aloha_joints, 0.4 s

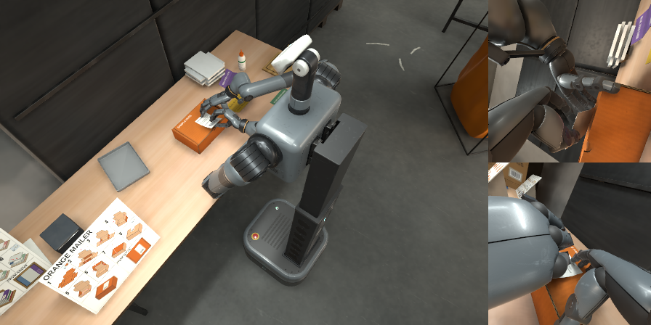R joints 21 51 -48 115 43 -40 22, 516 -71 975, 1 25 -97, 77 61 16, 96, tips 17 -23 117, 30 118 116, 6 119 117, -19 119 114. L joints 29 16 -85 88 -59 -98 71, 474 -22 1014, 72 50 -48, -67 30 -68, 16, tips 18 -29 124, 25 -62 125, 6 -61 124, -14 -61 121. Torso joints 808. Base. Camera -260 629 2237, 34 -39 -86, -79 -61 -4
[0.501, 0.276, -1.487, 1.538, -1.032, -1.710, 1.247, 0.17, 0.018, -0.029, 0.124, 0.025, -0.062, 0.125, 0.006, -0.061, 0.124, -0.014, -0.061, 0.121, 0.360, 0.891, -0.846, 2.012, 0.745, -0.694, 0.390, 1.00, 0.017, -0.023, 0.117, 0.030, 0.118, 0.116, 0.006, 0.119, 0.117, -0.019, 0.119, 0.114, 0.808, 0.000, 0.000, 0.000]

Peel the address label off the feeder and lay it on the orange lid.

[0.484, 0.278, -1.498, 1.561, -1.047, -1.732, 1.234, 0.15, 0.017, -0.031, 0.123, 0.025, -0.062, 0.124, 0.006, -0.060, 0.124, -0.014, -0.062, 0.121, 0.381, 0.889, -0.857, 1.993, 0.783, -0.719, 0.386, 1.00, 0.017, -0.026, 0.116, 0.030, 0.119, 0.115, 0.006, 0.120, 0.116, -0.019, 0.120, 0.112, 0.807, 0.000, 0.000, 0.000]
